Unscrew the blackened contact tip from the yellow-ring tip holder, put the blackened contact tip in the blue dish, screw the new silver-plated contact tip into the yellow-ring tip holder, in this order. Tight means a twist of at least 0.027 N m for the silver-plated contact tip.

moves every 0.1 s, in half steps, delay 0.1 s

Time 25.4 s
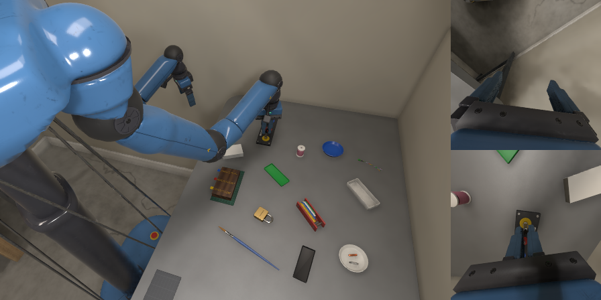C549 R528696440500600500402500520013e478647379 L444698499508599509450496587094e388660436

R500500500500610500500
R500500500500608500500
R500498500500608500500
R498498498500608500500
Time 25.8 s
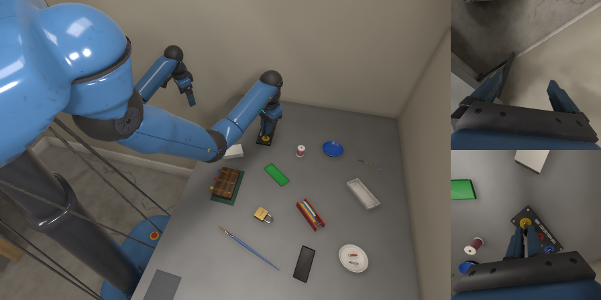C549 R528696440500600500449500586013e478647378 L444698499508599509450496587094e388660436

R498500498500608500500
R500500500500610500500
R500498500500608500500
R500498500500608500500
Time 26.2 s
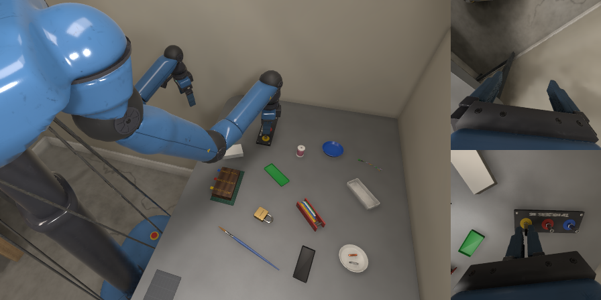C549 R528696440500600500530500596013e478647378 L444698499508599509450496587094e388660436

R500500500500608500500
R500500500500608500500
R500500500500608500500
R500500500500610500500
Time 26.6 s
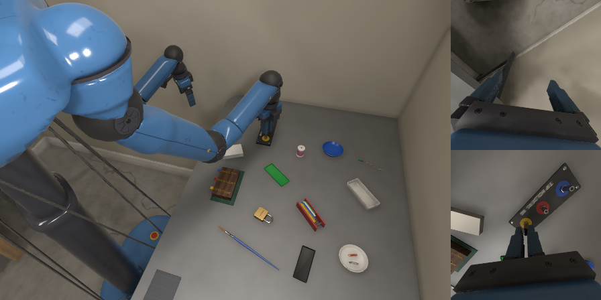C549 R528696440500600500591500542013e478647378 L444698499508599509450496587094e388660436

R500498500500610498500
R500498500500608498500
R500500500500600500500
R500500500500562500500
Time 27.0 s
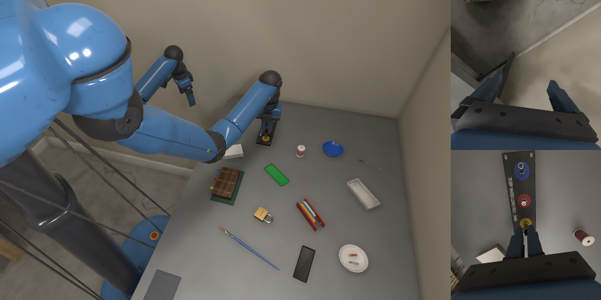C549 R528696440501600500593500463013e478647378 L444698499508599509450496587094e388660436

R500500500500522500500
hold
R500498498500500500487
hold
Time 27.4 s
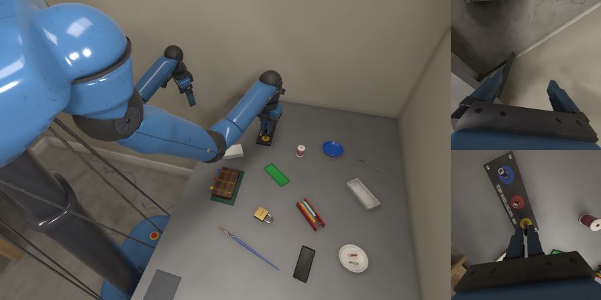C549 R528696440501600500589500454013e478647378 L444698499508599509450496587094e388660436

R498500500
hold
hold
hold
R500500500500452500500
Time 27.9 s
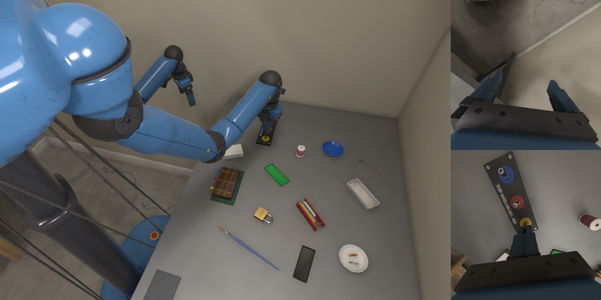C549 R528696440501600500589499454004e478647378 L444698499508599509450496587094e388660436

R500500500500406500500
R500500500500392500500
R500500500500392500500
R498500500500392500500
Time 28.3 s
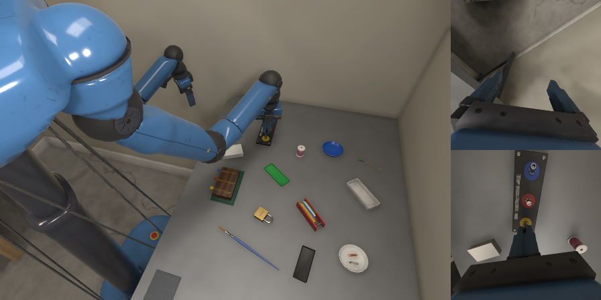C549 R528696440501600500598499519004e478647378 L444698499508599509450496587094e388660436

R498500500500392500500
R498500500500392502500
R498500500500392502500
R498500500500392500500
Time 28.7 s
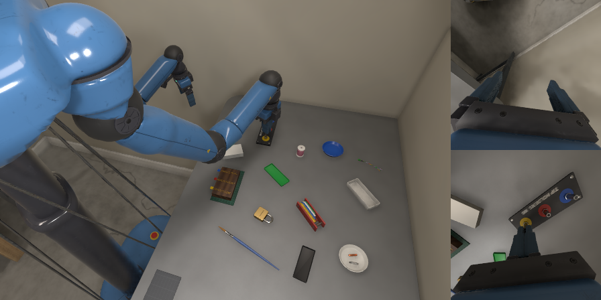C549 R528695440500600500552500585004e478647378 L444698499508599509450496587094e388660436

R498500500500390500500
R498500500500390500500
R498500500500392500500
R498500500500392500500
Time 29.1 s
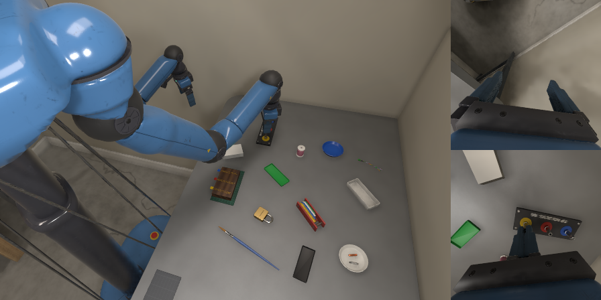C549 R528695440500600500471500596004e478647378 L444698499508599509450496587094e388660436

R498500500500392502500
R498500500500392502500
R498500500500390500500
R498500500500390500500
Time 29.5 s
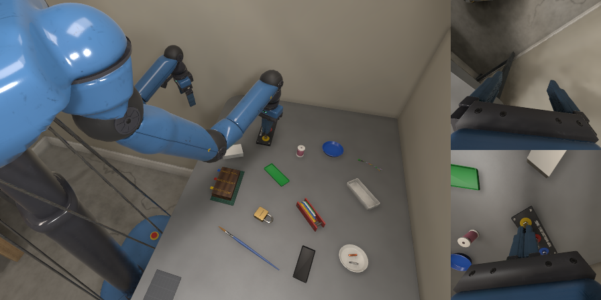C549 R528695440499600500410499543004e478647379 L444698499508599509450496587094e388660436

R498500500500392500500
R498500500500392500500
R498500498500392500500
R498500498500392500500
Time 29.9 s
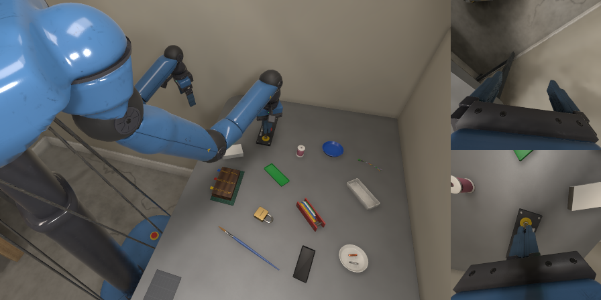C549 R528695440500600500408500462004e478647378 L444698499508599509450496587094e388660436

R498500500500392500500
R500500500500390500500
R500500500500390500500
R500500500500392500500
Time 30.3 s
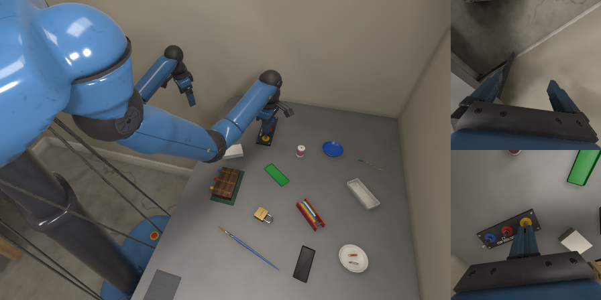C549 R528695440500600500467500406004e478647378 L444698499508599509450496587094e388660436

R500500500500392500500
R500500500500392500500
R500500500500398500510
R500500500500438500509
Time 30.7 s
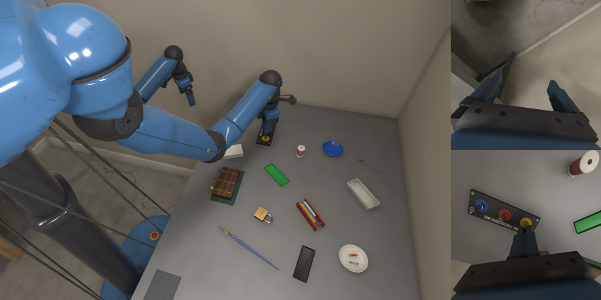C549 R528695440501600500547500412004e478647378 L444698499508599509450496587094e388660436

R500500500500480500500
hold
R500500500500500500500
hold
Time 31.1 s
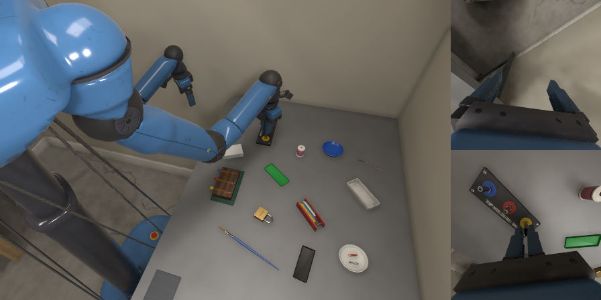C549 R528695440501600500562500422013e478647378 L444698499508599509450496587094e388660436

hold
hold
R500498500500546500500
R500500500500594500500
R498500500500608500500
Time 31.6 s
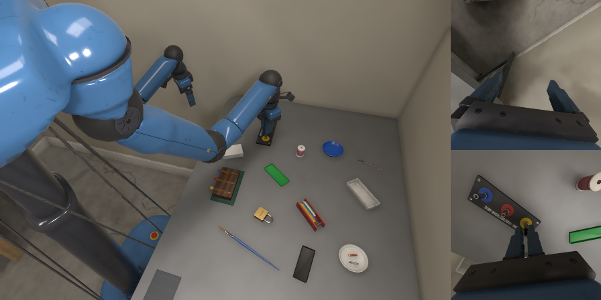C549 R528695440500600500531500405013e478647378 L444698499508599509450496587094e388660436

R498500498500608500500
R500500498500608500500
R500498500500608500500
R500498500500608500500
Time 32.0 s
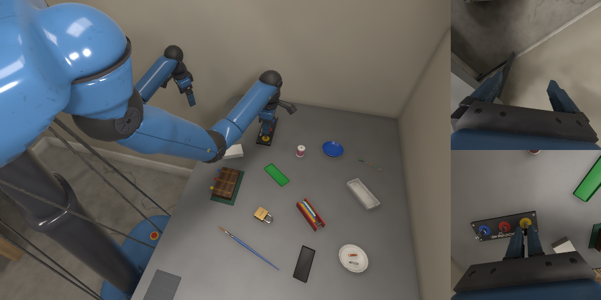C549 R528695440500600500451500413013e478647378 L444698499508599509450496587094e388660436

R500500500500608500500
R500500500500610500500
R498498500500610500500
R498498500500608500500
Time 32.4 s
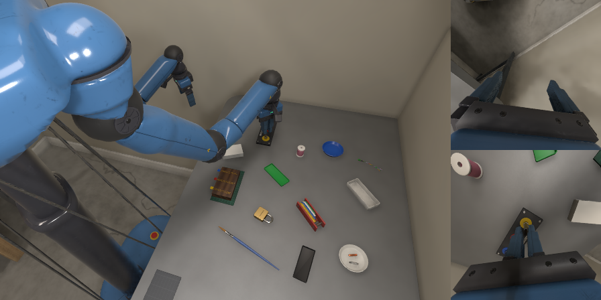C549 R528695440500600500402500479013e478647378 L444698499508599509450496587094e388660436

R500500500500608500500
R500500500500608500500
R500500500500608500500
R500500500500608500500
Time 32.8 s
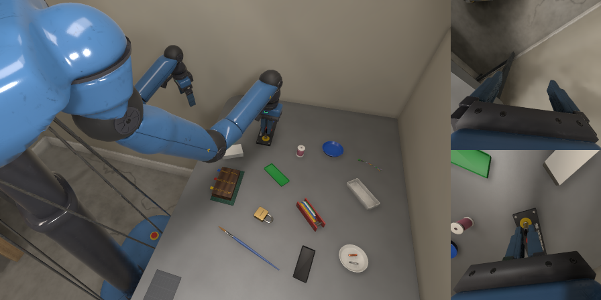C549 R528695440500600500418500558013e478647379 L444698499508599509450496587094e388660436

R500500500500610500500
R500498500502610500500
R500498500502608500500
R498500498500608500500
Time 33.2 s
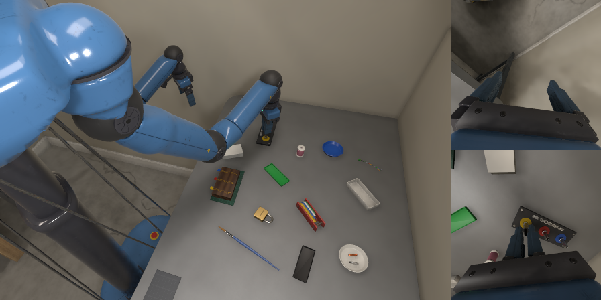C549 R528695440500600501488499599013e478647378 L444698499508599509450496587094e388660436

R498500500500608500500
R500500500500608500500
R500500500500608500500
R500498500500608500500
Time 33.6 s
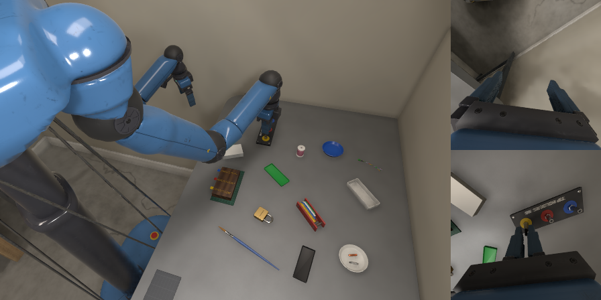C549 R528696440500600500566500575013e478647378 L444698499508599509450496587094e388660436

R500498500500610500500
R500498500500610500500
R500500500500608500500
R500500500500608500500
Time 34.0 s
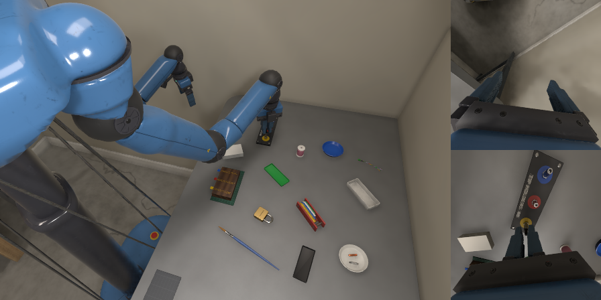C549 R528695440500600500600500501013e478647378 L444698499508599509450496587094e388660436

R500500500500600500500
R500500498500562500500
hold
hold
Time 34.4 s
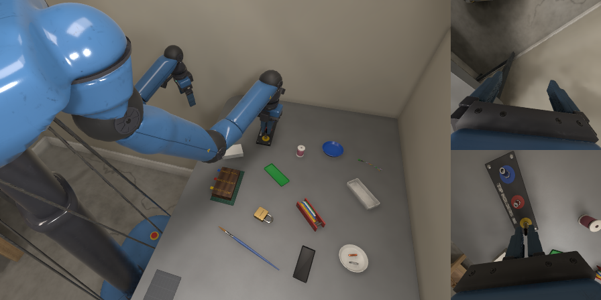C549 R528695440500600500589500454013e478647378 L444698499508599509450496587094e388660436

R498498500500500498487
hold
R500500500500500500500
hold
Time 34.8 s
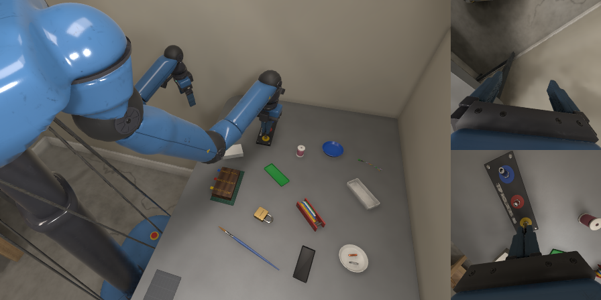C549 R528695440501600500589499454005e478647378 L444698499508599509450496587094e388660436

hold
hold
R500500502500454500500
R500500502500406500500
R500500502500392500500
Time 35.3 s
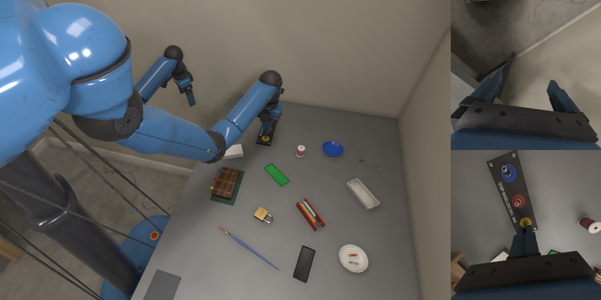C549 R528695440500600500597500477005e478647378 L444697499508599509450496587094e388660436

R500500502500392500500
R500500502500392500500
R498500502502392500500
R498500502502390500500
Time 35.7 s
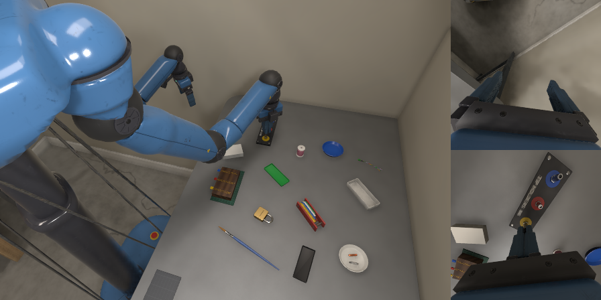C549 R528695440500600500582500557005e478647378 L444698499508599509450496587094e388660436

R498500502500390500500
R498500502500392502500
R498500500500392502500
R498500500500392500500
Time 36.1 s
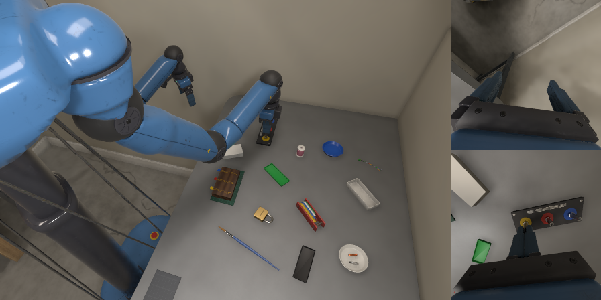C549 R529695440500600500513500599005e478647378 L444698499508599509450496587094e388660436

R496500499500392500500
R496500499500390500500
R496500499500390502500
R496500499500392502500
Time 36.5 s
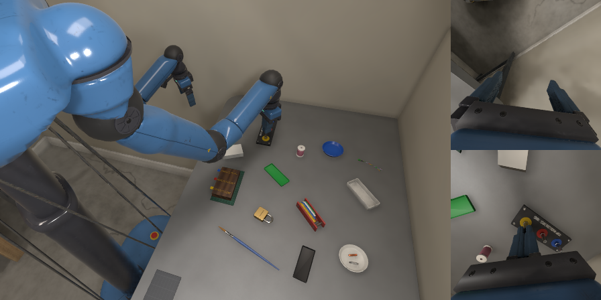C549 R528695440500600500435500576005e478647379 L444698499508599509450496587094e388660436

R498500498500392500500
R498500498500392500500
R498500498498392500500
R498500498498390500500
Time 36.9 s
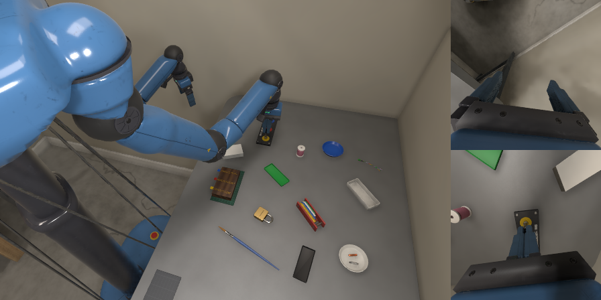C549 R528695440500600500400500503005e478647379 L444698499508599509450496587094e388660436

R498500498500392502500
R498500498500392502500
R500500498500392500500
R500500498500392500500
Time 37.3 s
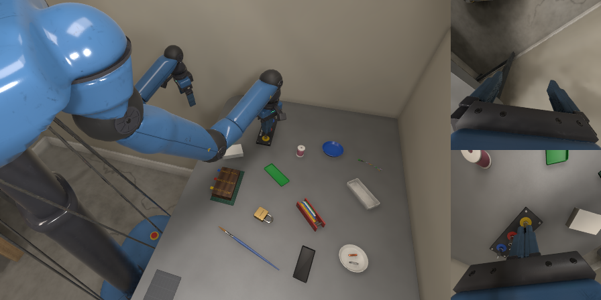C549 R528695440500600499431499428005e478647379 L444698499508599509450496587094e388660436

R500500498500392500500
R500500498500390500500
R500500498500390500500
R500500500500392500500
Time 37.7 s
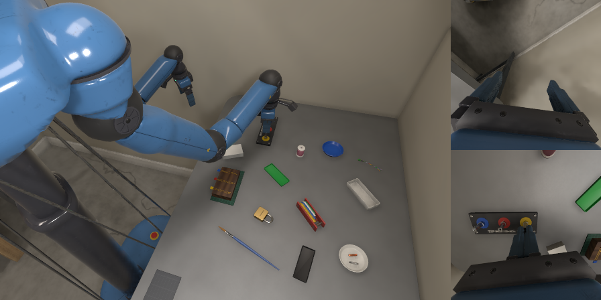C549 R528695440500600500508500400005e478647378 L444698499508599509450496587094e388660436

R500500500500400500510
R500500500500438500508
R500500500500478500500
hold
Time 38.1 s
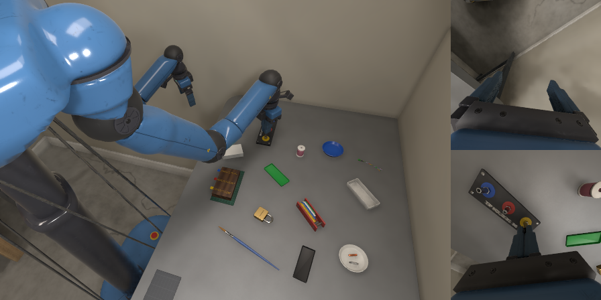C549 R528695440500600500562500421014e478647378 L444698499508599509450496587094e388660436

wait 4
R500498500
hold
hold
hold
R500498500500546500500
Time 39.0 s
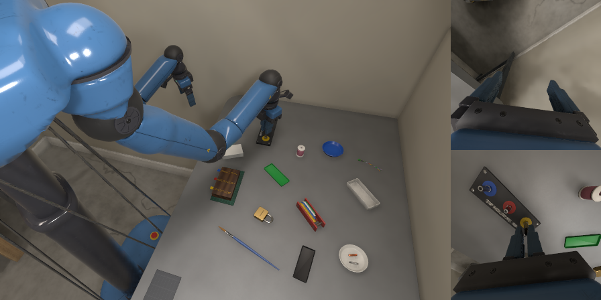C549 R528695440500600500562500422013e478647378 L444698499508599509450496587094e388660436

R500498500500594500500
R498500500500608500500
R498500500500608500500
R500500500500608500500
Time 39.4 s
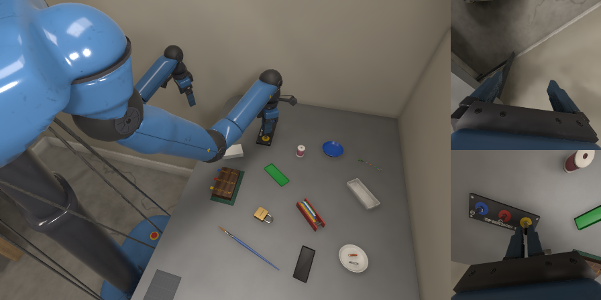C549 R528695440500600500501500400013e478647379 L444698499508599509450496587094e388660436

R500500498500608500500
R500500498500608500500
R500500500500610500500
R500498500500610500500
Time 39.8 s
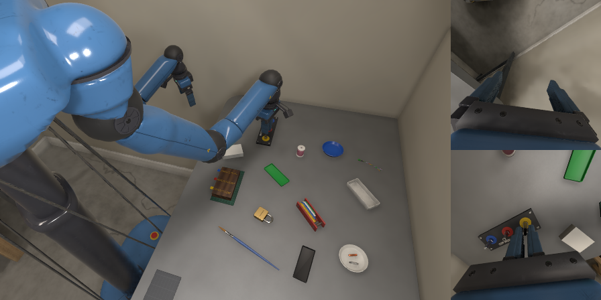C549 R528695440500600500426500432013e478647378 L444698499508599509450496587094e388660436

R498498500498608500500
R498500500498608500500
R500500500500608500500
R500500500502608500500
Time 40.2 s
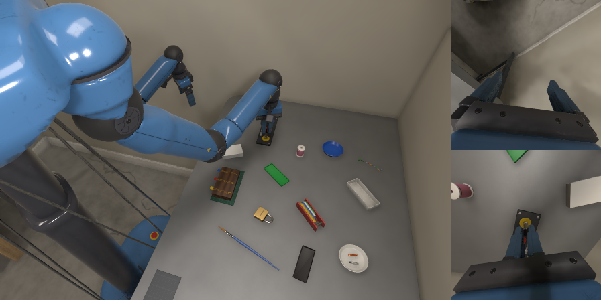C549 R528695440500600499400500510013e478647379 L444698499508599509450496587094e388660436

R500500500500608500500
R500498500500608500500
R500498500500608500500
R498500500500610500500
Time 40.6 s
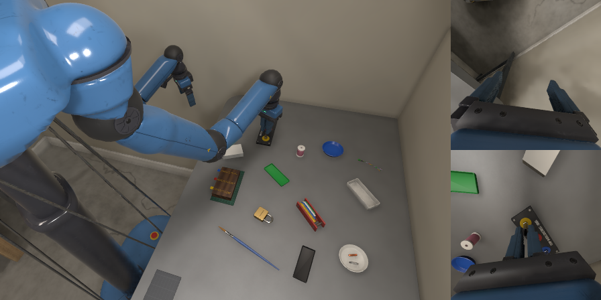C549 R528695440500600500440500580013e478647378 L444698499508599509450496587094e388660436

R500500500500610500500
R500500500500608500500
R500498500500608500500
R500498500500608500500
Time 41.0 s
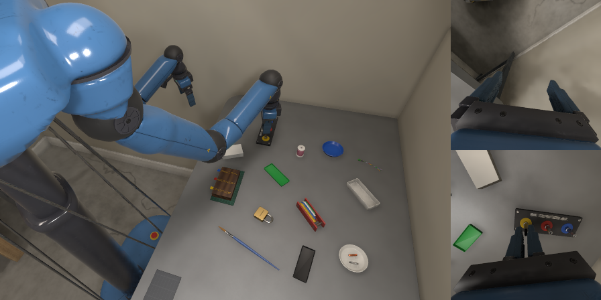C549 R528695440500600500519500598013e478647378 L444698499508599509450496587094e388660436

R500500500500608500500
R500500500500608500500
R500500500500610500500
R500500498500610498500
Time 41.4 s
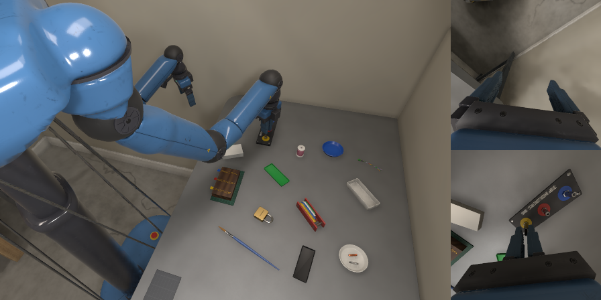C549 R528695440500600500586500551013e478647378 L444698499508599509450496587094e388660436

R498498498500608498500
R498498500500608500500
R500500500500600500500
R500500500500562500500
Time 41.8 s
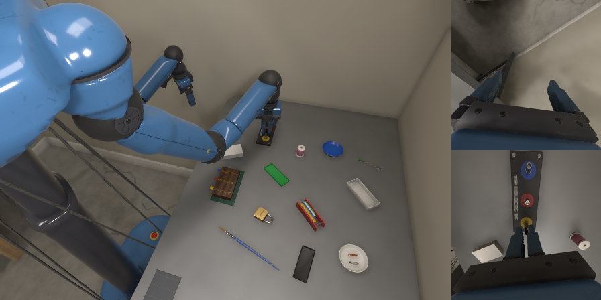C549 R528695440500600500596500471013e478647378 L444698499508599509450496587094e388660436

R500500500500522500500
hold
R500498500500500500487
hold
